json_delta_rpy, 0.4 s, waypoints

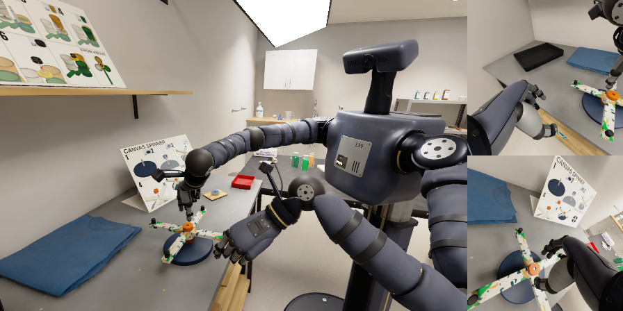R 656 -76 140, 0 0 -100, 17 -99 0, 50, tips 15 15 124, 24 80 126, 6 79 125, -10 40 66, -21 39 59. L 569 141 156, 17 -47 -86, -94 -35 0, 39, tips 15 -10 124, 15 -83 126, 6 -44 74, -10 -40 66, -22 -39 60. Camera 694 555 512, -28 -92 -28, -96 28 2

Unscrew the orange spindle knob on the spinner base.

{"right": {"position": {"x": -0.1, "y": -1.2, "z": -48.6}, "rotation": {"roll": -0.4, "pitch": 0.0, "yaw": -1.7}, "thumb": {"thumb_x": 0.2, "thumb_y": 0.2, "thumb_z": 0.5}, "index": {"index_x": 0.0, "index_y": 0.1, "index_z": 0.0}, "middle": {"middle_x": 0.0, "middle_y": 0.1, "middle_z": 0.0}, "ring": {"ring_x": 0.2, "ring_y": 0.0, "ring_z": -0.4}, "little": {"little_x": 0.6, "little_y": 0.2, "little_z": 0.2}}, "left": {"position": {"x": 0.0, "y": 0.1, "z": 0.2}, "index": {"index_x": 0.1, "index_y": -0.4, "index_z": 0.0}, "middle": {"middle_x": 0.0, "middle_y": 0.0, "middle_z": -0.6}, "ring": {"ring_x": 0.1, "ring_y": -0.1, "ring_z": 0.5}, "little": {"little_x": 0.2, "little_y": 0.4, "little_z": -0.6}}}
